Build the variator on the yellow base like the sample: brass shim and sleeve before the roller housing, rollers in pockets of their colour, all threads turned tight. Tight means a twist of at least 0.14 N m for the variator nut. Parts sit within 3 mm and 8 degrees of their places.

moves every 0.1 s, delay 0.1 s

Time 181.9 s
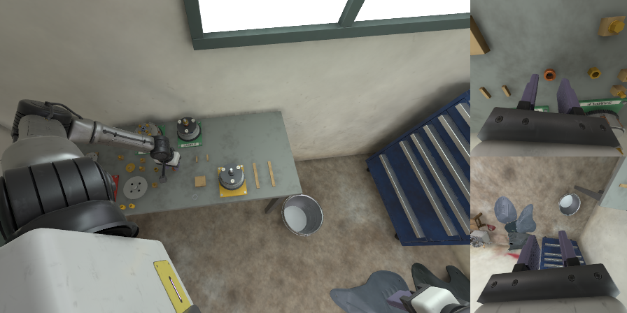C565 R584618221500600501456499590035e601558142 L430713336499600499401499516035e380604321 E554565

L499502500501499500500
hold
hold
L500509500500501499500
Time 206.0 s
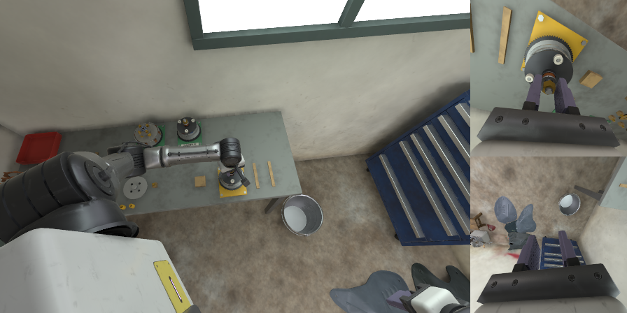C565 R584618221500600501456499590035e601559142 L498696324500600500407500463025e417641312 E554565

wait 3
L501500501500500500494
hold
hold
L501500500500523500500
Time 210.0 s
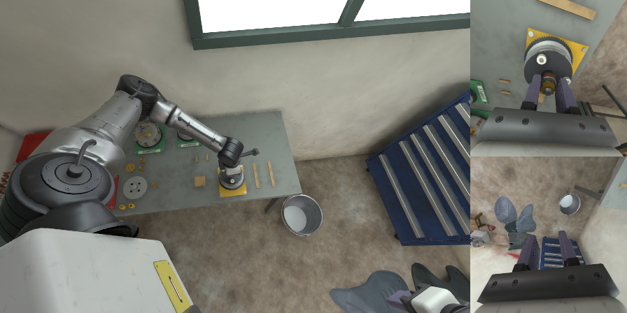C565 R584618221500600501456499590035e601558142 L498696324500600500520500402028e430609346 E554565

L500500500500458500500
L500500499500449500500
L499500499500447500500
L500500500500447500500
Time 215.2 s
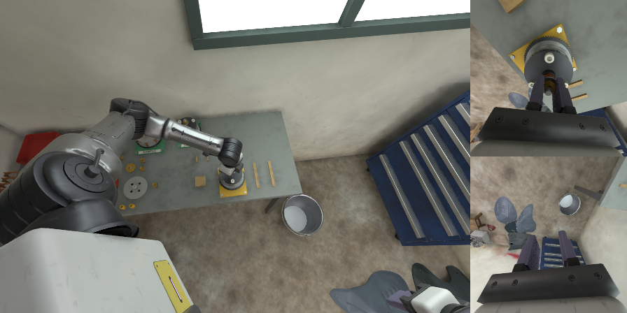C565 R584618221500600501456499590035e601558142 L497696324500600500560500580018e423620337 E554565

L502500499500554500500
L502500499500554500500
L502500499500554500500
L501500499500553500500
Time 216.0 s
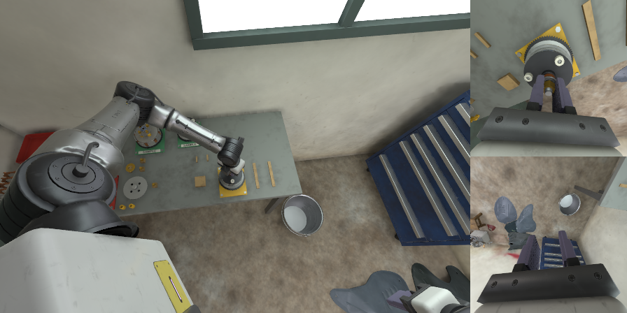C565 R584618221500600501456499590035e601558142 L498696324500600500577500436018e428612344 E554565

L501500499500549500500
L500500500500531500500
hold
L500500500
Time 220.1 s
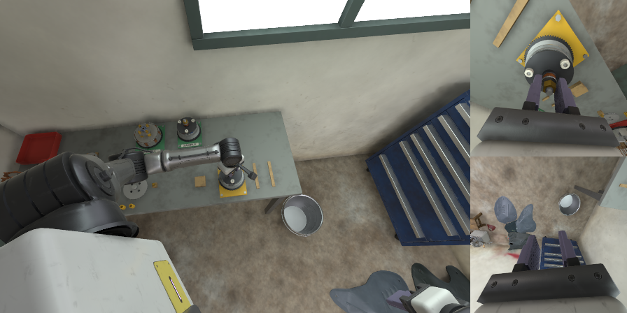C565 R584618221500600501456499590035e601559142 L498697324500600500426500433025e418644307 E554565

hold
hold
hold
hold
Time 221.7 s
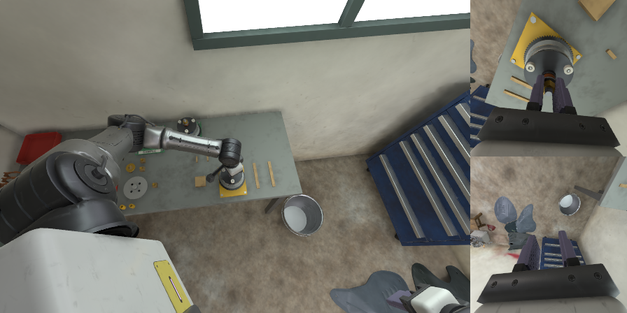C565 R584618221500600501456499590035e601559142 L497697324500600500456500590018e419628329 E554565

L501500500500553500500
L501500500500552500500
L501500500500553500500
L501500500500553500500
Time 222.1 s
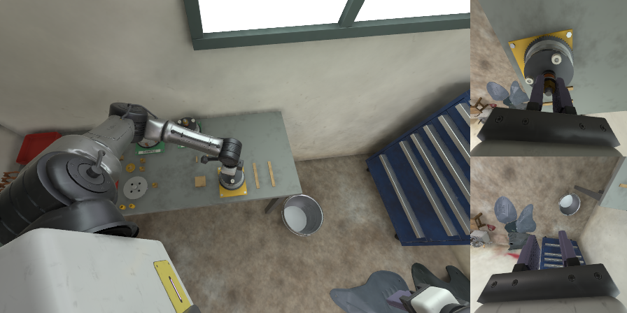C565 R584618221500600501456499590035e601559142 L497697324500600499534500594018e421623335 E554565

L501500500501553500500
L501500500501553500500
L501500500500552500500
L501500500500553500500
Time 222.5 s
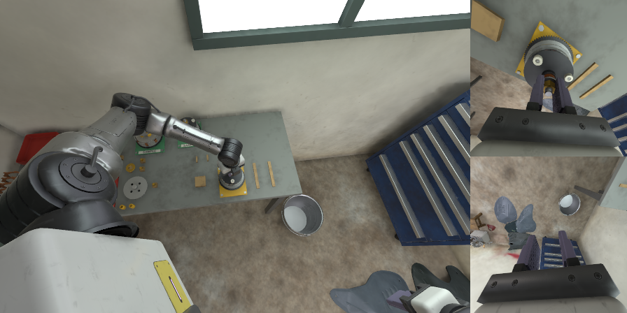C565 R584618221500600501456499590035e601559142 L497697324500600500591500541018e424618339 E554565

L501500500500553500500
L501500500500553500500
L501500500500553500500
L501500500500553500500
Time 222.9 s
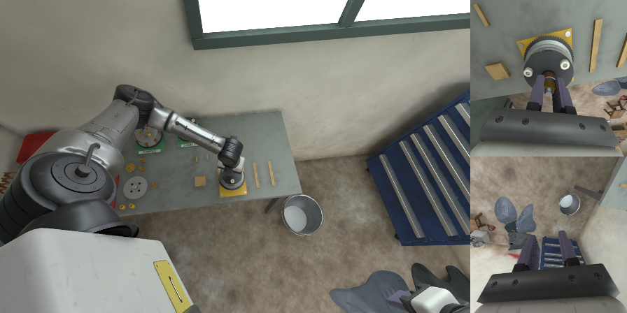C565 R584618221500600501456499590035e601559142 L497697324500600500593500462018e427614342 E554565

L501500500500553500500e509489508
L501500500500553500500
L501500500500549500500
L501500500500530500500
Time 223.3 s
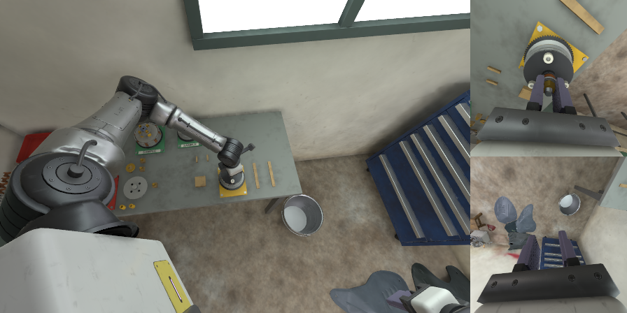C565 R584618221500600501456499590035e601559142 L498697324500600500537500407018e430610345 E554565

L501500500500511500500
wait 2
L501500500500500500510
L501500500500500500507
hold
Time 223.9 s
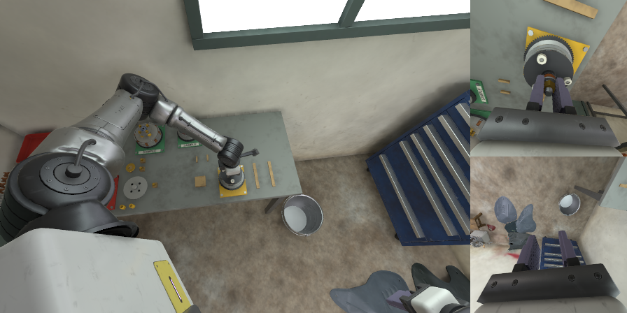C565 R584618221500600501456499590035e601559142 L498697324500600500520500402018e431608346 E554565

hold
hold
hold
L500500500500496500500
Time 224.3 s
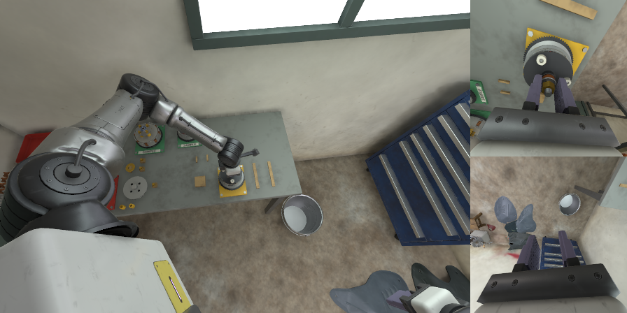C565 R584618221500600501456499590035e601559142 L498697324500600500520500402025e431608346 E554565

L500500500500477500500
L500500500500457500500
L499500500500449500500
L500500500500448500500
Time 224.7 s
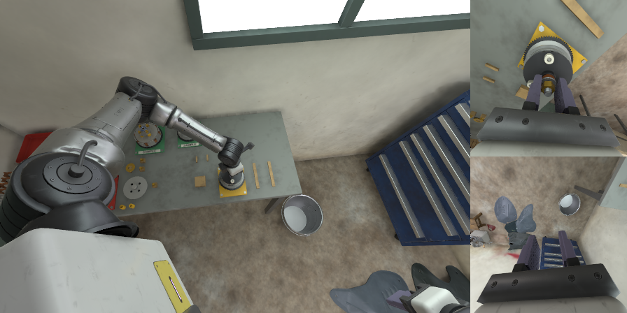C565 R584618221500600501456499590035e601559142 L498697324500600500560500420025e430610345 E554565

L500500500500447500500
L500500500500447500500
L500500499500447500500
L500501499500447500500
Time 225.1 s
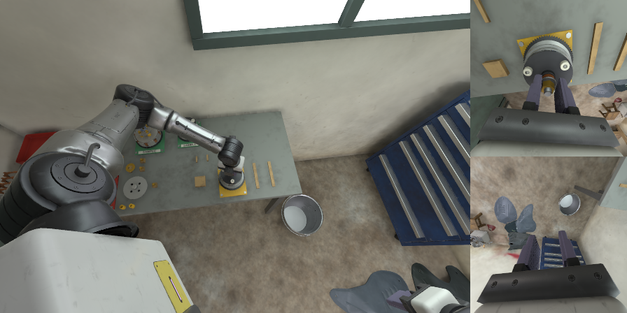C565 R584618221500600501456499590035e601559142 L498697324500600500599500487025e427614342 E554565

L500501500500447500500
L500500501500447500500
L500500500500447500500
L500500499500448500500
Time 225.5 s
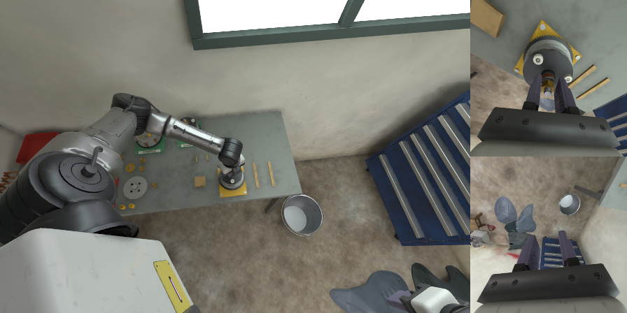C565 R584618221500600501456499590035e601559142 L498697324500600500578500563025e424618339 E554565

L500500500500448500500
L500500501500447500500
L500500500500447501500
L500500499500447500500
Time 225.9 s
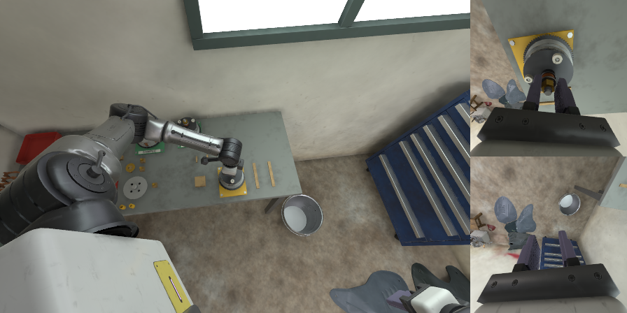C565 R584618221500600501456499590035e601559142 L498697324500600500509500600025e421623334 E554565

L500500500500447500500e495511489
L500500500500447500500
L500500500500447500500
L500501499500448500500
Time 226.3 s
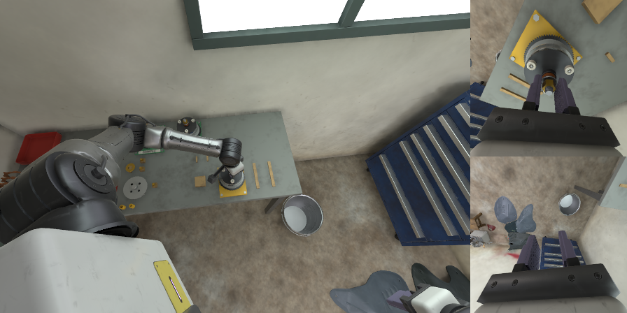C565 R584618222500600501456499590035e601559142 L498697324500600500434500575025e419628329 E554565

L500501500500448500500
L500500500500447500500
L500500500500447500500
L500500500500447500500
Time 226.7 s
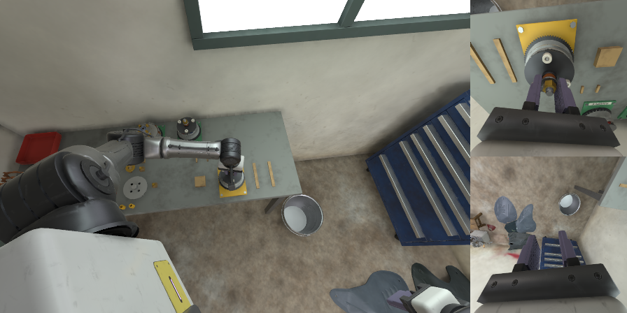C565 R584618221500600501456499590035e601558142 L498697324500600499400500505025e417635320 E554565

L500500500501447500500e501517476
L500500500501451500500
L500500500500470500500
L500500500500490500500
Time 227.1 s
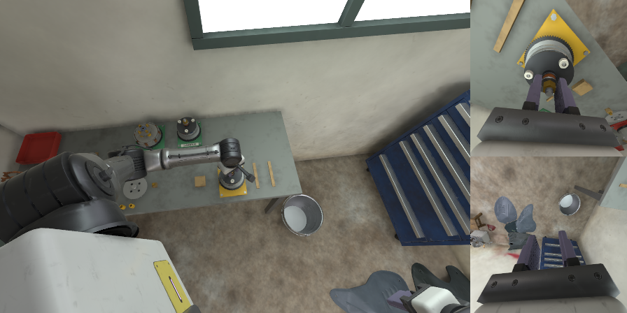C565 R584618221500600501456499590035e601558142 L498697324500600500423500436025e417643309 E554565

hold
L500500500500500500488
hold
hold
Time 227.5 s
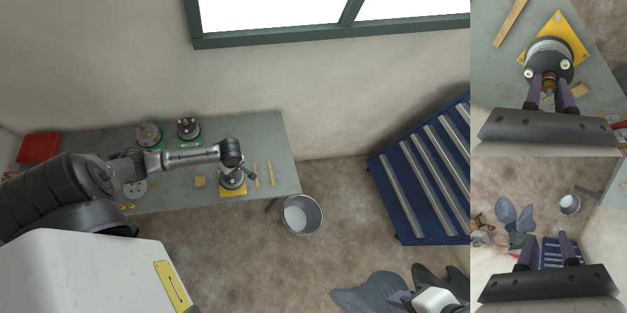C565 R584618221500600501456499590035e601558142 L498697324500600500426500433025e418644308 E554565

hold
hold
hold
L501500500500504500494
L501500500500523500500
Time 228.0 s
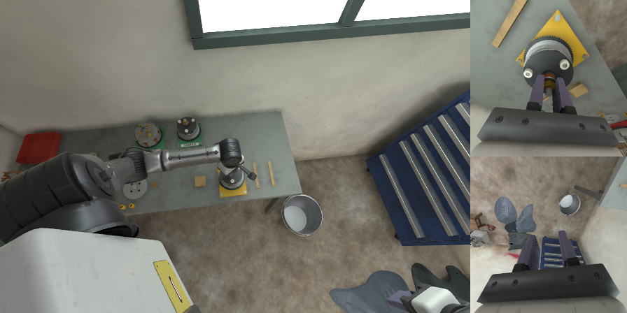C565 R584618221500600501456499590035e601558142 L498697324500600500425500434018e418644308 E554565

L501500500500543500500
L501500500500552500500
L501500500500553500500
L501500500500553500500
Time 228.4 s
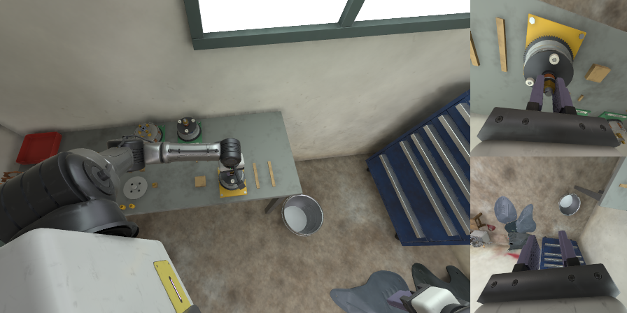C565 R584618221500600501456499590035e601558142 L498697324500600500400500491018e417639316 E554565

L501500500500553500500e504481524
L501500500500553500500
L501500500500553500500
L502500500500553500500
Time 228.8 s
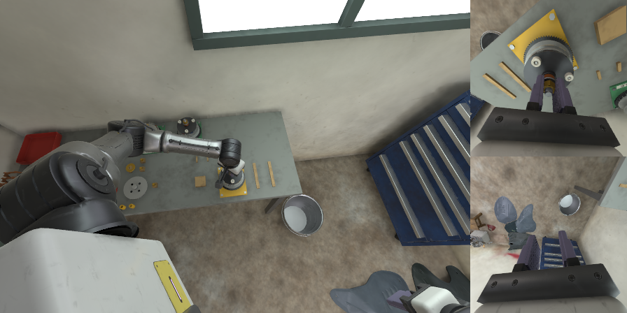C565 R584618221500600501456499590035e601559142 L497697324500600500424500565018e418631326 E554565

L502500500500553500500
L502500500500553500500
L502500500500553500500
L502500500500553500500
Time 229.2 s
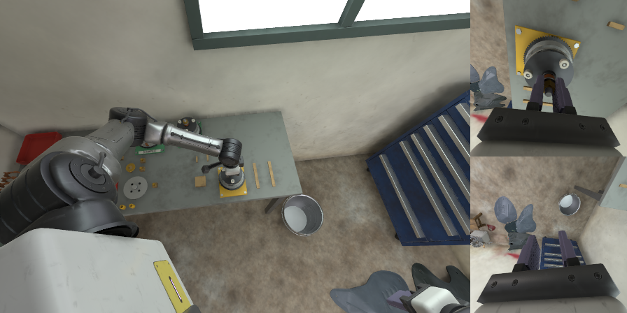C565 R584618221500600501456499590035e601558142 L497697324500600500495500600018e421625332 E554565

L502500500500553500500
L502500500500553500500
L502500500500553500500
L502500500500552500500
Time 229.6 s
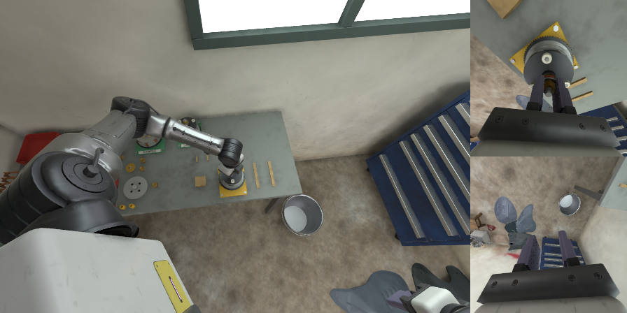C565 R584618221500600501456499590035e601558142 L497697324500600500568500573018e423620337 E554565

L501500500500553500500
L501500500500553500500
L501500500500553500500
L501500500500553500500
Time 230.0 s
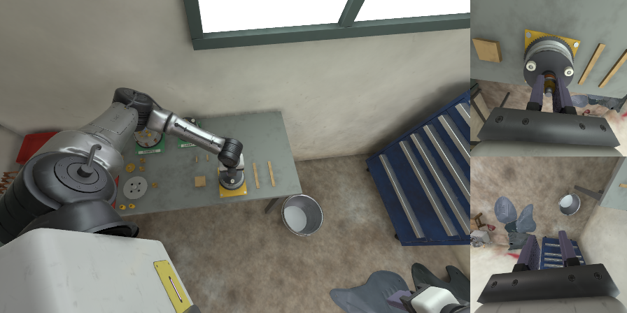C565 R584618221500600501456499590035e601559142 L497697324500600500600500501018e426616341 E554565

L501500500500553500500
L501500500500553500500
L501500500500553500500
L501500500500553500500
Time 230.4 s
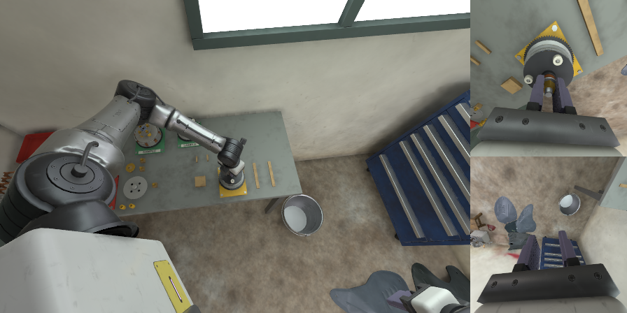C565 R584618221500600501456499590035e601558142 L498697324500600500570500429018e429612344 E554565

L501500500500549500500
L501500500500530500500
L501500500500511500500
hold
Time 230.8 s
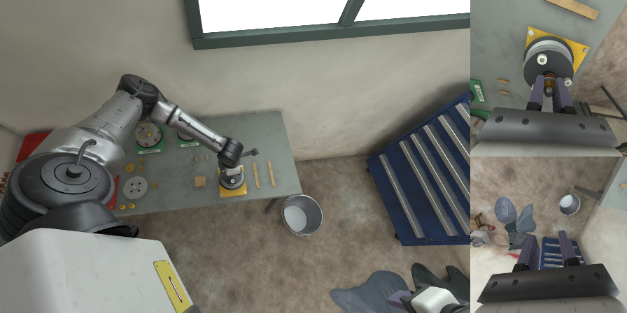C565 R584618221500600501456499590035e601558142 L498697324500600500520500402018e431609346 E554565

hold
L501500500500499500510
L501500500500499500507
L501500500500500500500
hold
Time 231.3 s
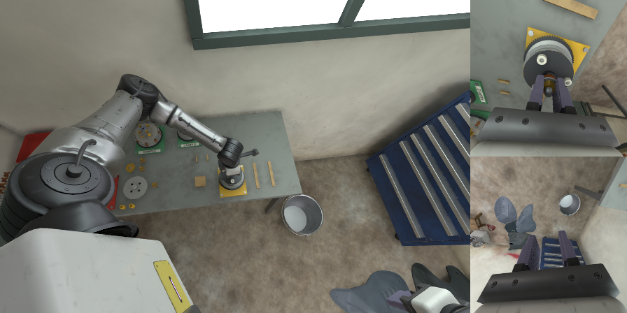C565 R584618221500600501456499590035e601558142 L498697324500600500520500402023e431609346 E554565

L499500500500496500500
L500500500500478500500
L500500500500458500500
L500501500500449500500
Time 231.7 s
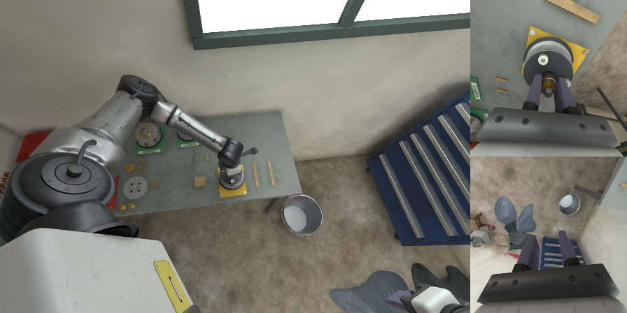C565 R584618221500600501456499590035e601558142 L498697324500600500534500406025e431609345 E554565

L500500500500447500500
L500500500500447500500e496507495
L500500499500447500500
L500500500500447500500
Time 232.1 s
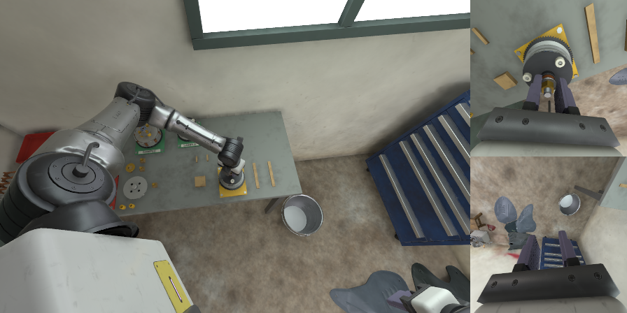C565 R584618221500600501456499590035e601558142 L498697324500600500591500458025e428613343 E554565

L500500500500447500500
L500500500500447500500
L500500500500447500500
L499500500500447500500
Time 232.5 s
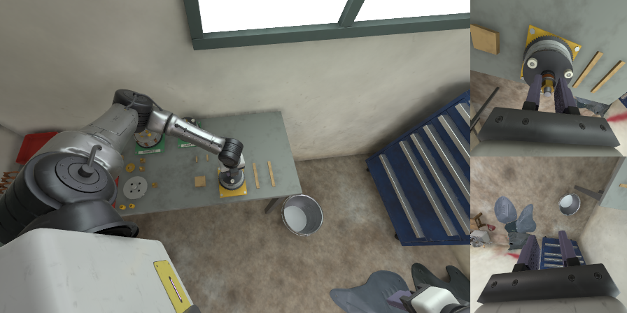C565 R584618221500600501456499590035e601558142 L498697324500600500593500537025e425617340 E554565

L500501500500447500500
L500501500500447500500
L500500500500447500500
L500500500500447500500
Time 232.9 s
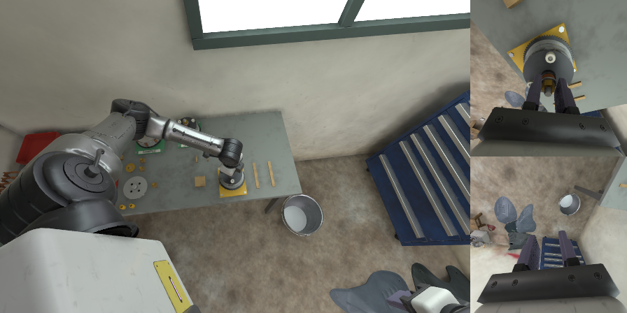C565 R584618221500600501456499590035e601558142 L498697324500600500538500592025e422622336 E554565

L500500499500448500500
L500500500500448500500
L500500500500447500500e496511488
L500500500500447500500
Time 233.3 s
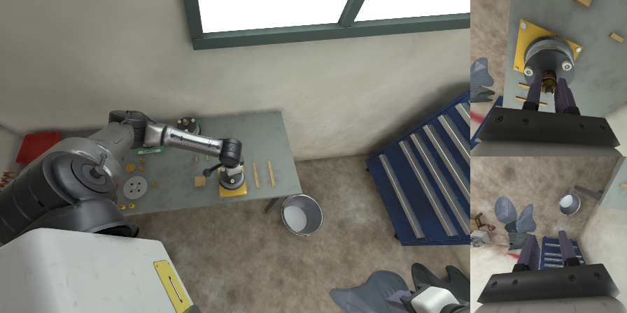C565 R584618221500600501456499590035e601559142 L498697324500600499460501592025e420627330 E554565

L501500500501447500500
L500500499500447500500
L500500500500447500500
L500500501500447500500
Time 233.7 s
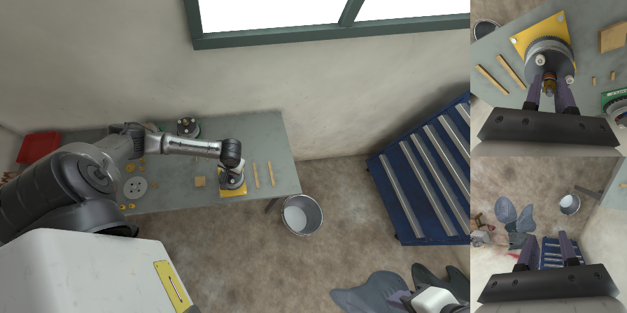C565 R584618221500600501456499590035e601559142 L498697324500600500406500534025e418633323 E554565

L500501500500447500500
L500501499500448500500
L500500500501451500500e501516476
L500500500501469500500
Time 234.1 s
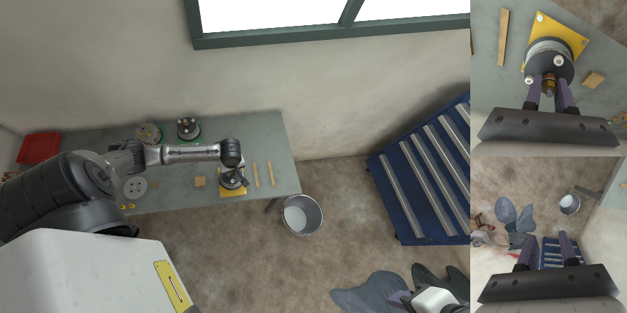C565 R584618221500600501456499590035e601559142 L498697324500600499410500456025e417641312 E554565

hold
hold
L500500500500500500488
hold
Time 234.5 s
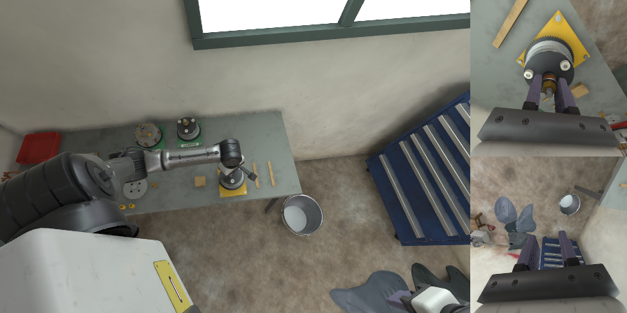C565 R584618221500600501456499590035e601558142 L498697324500600500426501433025e418643308 E554565

hold
hold
hold
hold
L500500501500504500500
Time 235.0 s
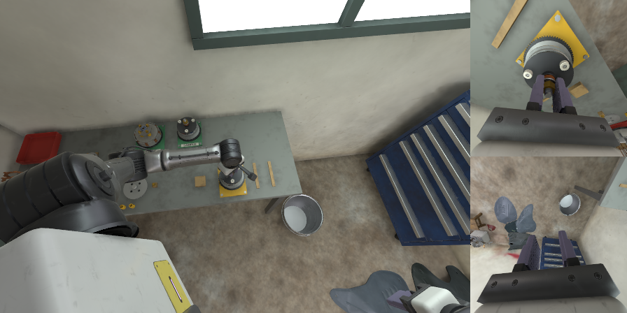C565 R584618221500600501456499590035e601558142 L498697324500600500426500433019e418643308 E554565

L501500501500523500494
L501500501500543500500
L501500501500552500500
L501500501500554500500
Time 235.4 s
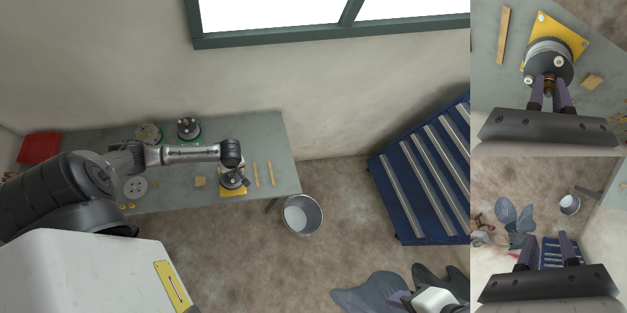C565 R584618221500600501456499590035e601558142 L498697324500600500404500471018e417640313 E554565

L501500501500554500500
L501500501500554500500
L502500501500554500500
L502500501500554500500
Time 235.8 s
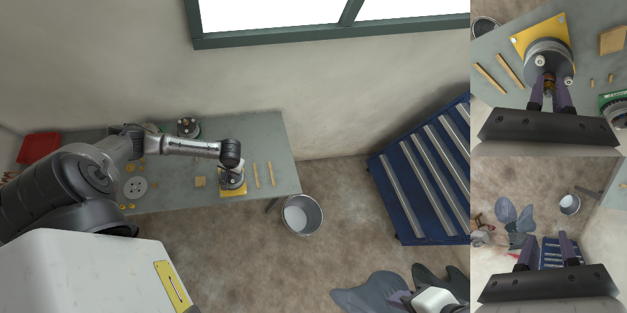C565 R584618221500600501456499590035e601558142 L497697324500600500413500549018e418633324 E554565

L502500501500554500500
L502500501500554500500
L502500501500554500500
L502500500500554500500
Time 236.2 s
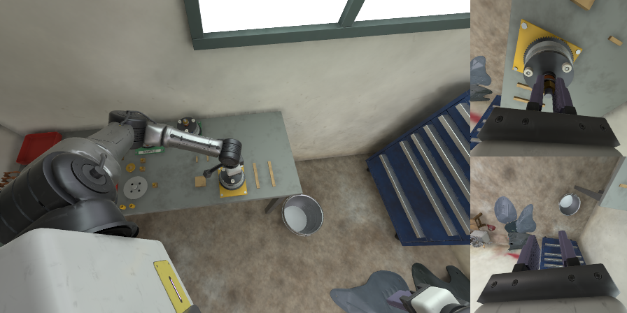C565 R584618221500600501456499590035e601558142 L497698324500600500476500597018e420626331 E554565

L502500500500554500500
L502500500500554500500
L502500500500554500500
L502500500500554500500
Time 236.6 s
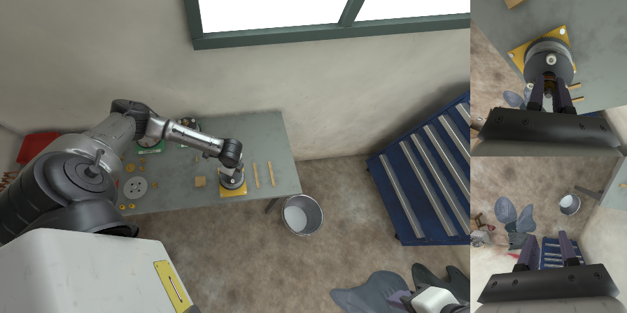C565 R584618221500600501456499590035e601558142 L497698324499600500554500584018e423621336 E554565

L502500499500554500500
L502500499500554500500
L502500499500554500500
L502500499500554500500
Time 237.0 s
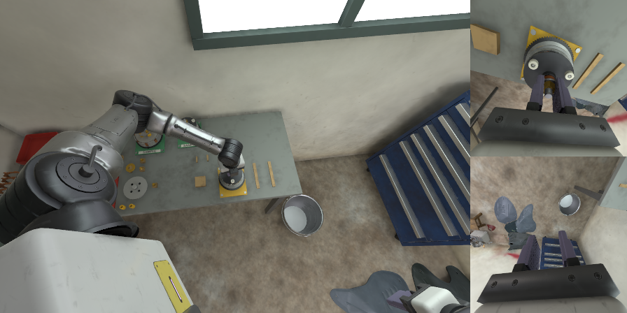C565 R584618221500600501456499590035e601559142 L497698324500600500598500519018e425617340 E554565

L501500499500554500500
L501500499500552500500
L501500499500542500500
L501500499500531500500e507492506
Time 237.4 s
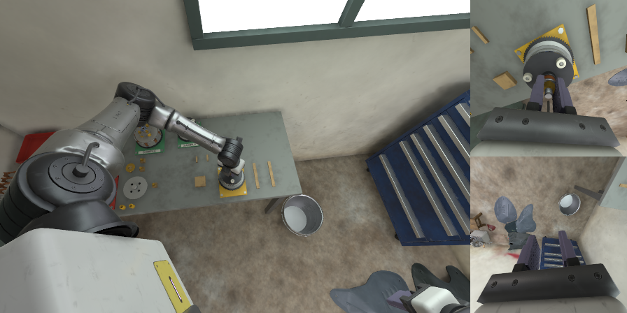C565 R584618221500600501456499590035e601558142 L498698324500600500583500444018e428613343 E554565

L501500499500526500500
L501500499500525500500
L501500499500525500500
L500500500500526500500
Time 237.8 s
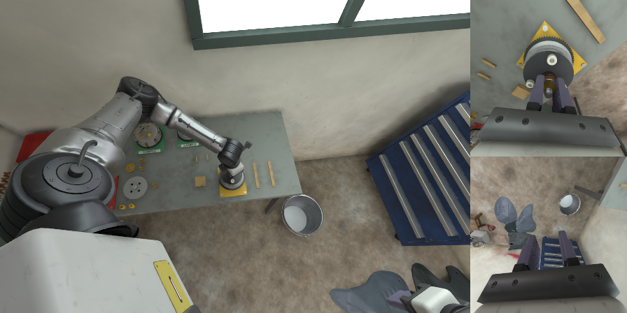C565 R584618221500600501456499590035e601558142 L498698324500600500555500416019e431610345 E554565

L500500500500526500500
L500500500500524500500
L500500500500516500500
hold
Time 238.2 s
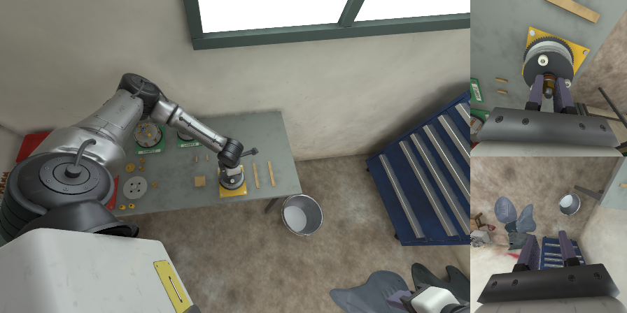C565 R584618221500600501456499590035e601558142 L498698324500600500523500403021e432608346 E554565

hold
L500500500500500500510
L500500500500500500505
hold
hold
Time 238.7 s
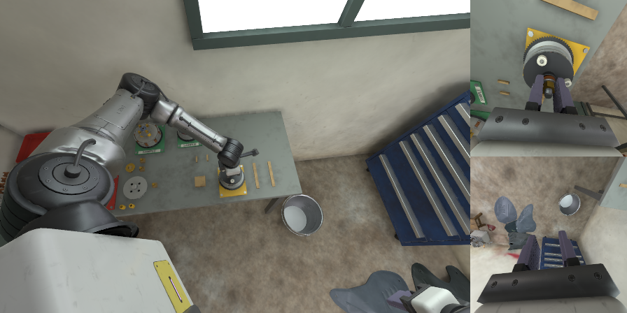C565 R584618221500600501456499590035e601558142 L498698324500600500520500402023e432608346 E554565

hold
hold
hold
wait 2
L500490500500500500534
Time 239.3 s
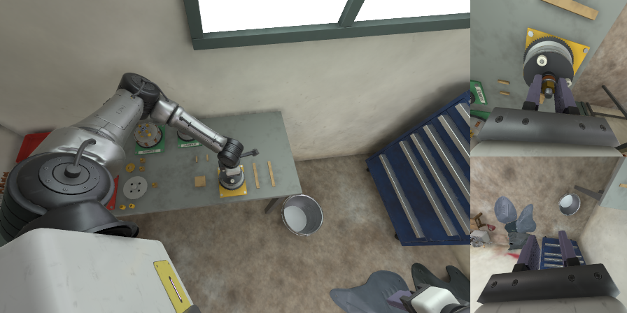C565 R584618221500600501456499590035e601558142 L498698324500600500520500402026e432608346 E554565

L500480500
L500475501
L500474499
L497475491
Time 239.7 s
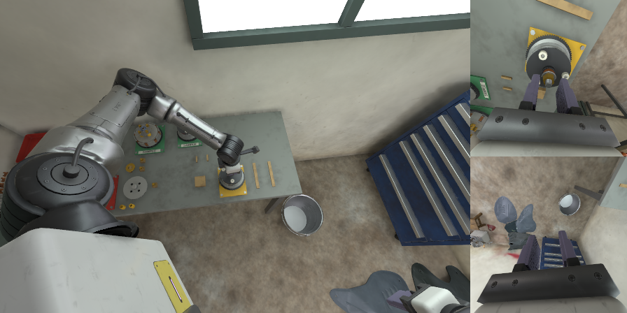C565 R584618221500600501456499590035e601558142 L498690324500600500520500402036e430605348 E554565

L495477483
L495477477
L495476476
L496481482
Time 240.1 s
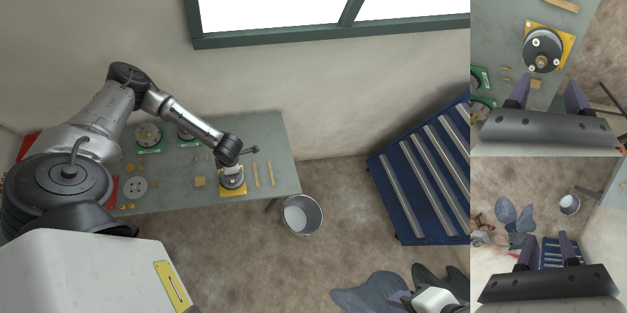C565 R584618221500600501456499590035e601558142 L496680317500600500520500402060e428601349 E554565

L497489489
L498495495
hold
hold
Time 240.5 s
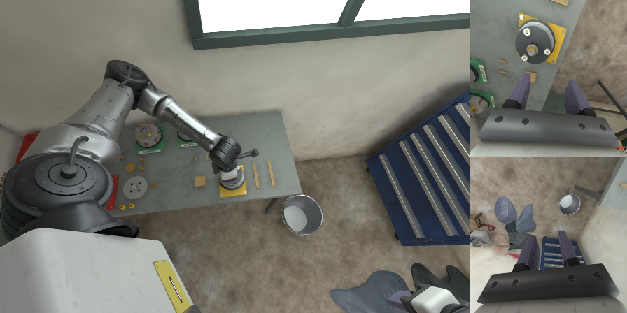C565 R584618221500600501456499590035e601558142 L495674312500600500520500402060e427600349 E554565

hold
hold
hold
L501500499
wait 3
